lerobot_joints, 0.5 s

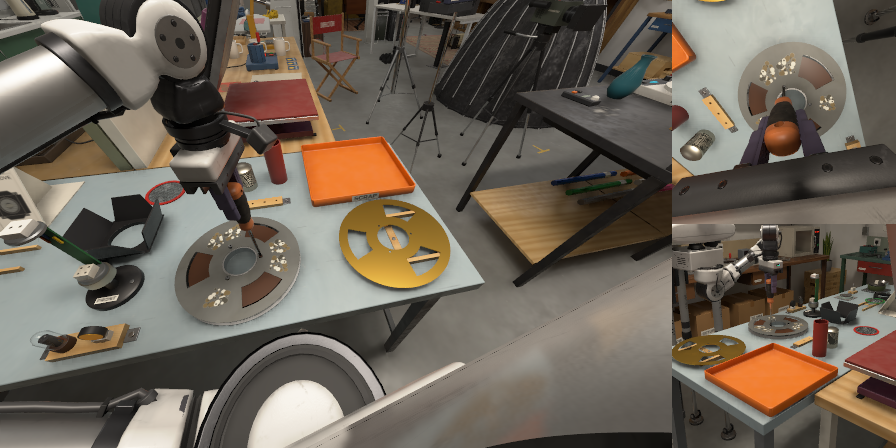R joints -77 115 57 122 52 102 56, 560 33 184, 1 1 -100, -93 36 -1, 31. Torso joints 525. Base. Camera 242 -28 454, 61 -23 -76, -36 -93 0
{"j1.pos": -77.2, "j2.pos": 114.9, "j3.pos": 57.3, "j4.pos": 121.6, "j5.pos": 52.0, "j6.pos": 101.6, "j7.pos": 55.6, "grip.pos": 29, "t1.pos": 525.5, "forward.pos": 0.0, "left.pos": 0.0, "turn_left.pos": 0.0}

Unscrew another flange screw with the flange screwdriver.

{"j1.pos": -78.1, "j2.pos": 115.5, "j3.pos": 57.5, "j4.pos": 122.1, "j5.pos": 51.3, "j6.pos": 100.5, "j7.pos": -8.9, "grip.pos": 20, "t1.pos": 525.4, "forward.pos": -0.1, "left.pos": 0.2, "turn_left.pos": 0.0}
